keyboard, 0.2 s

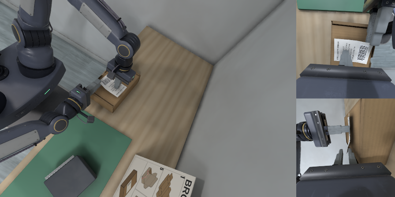R -87 567 316, 51 14 85, -7 99 -12, 16. L -4 582 325, -11 98 -18, -85 0 52, 0. Base. Camera 1461, 22 88 42, 97 -24 0

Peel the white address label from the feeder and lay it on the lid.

R> a12 r11 s21 z4 L> a1 r7 z30
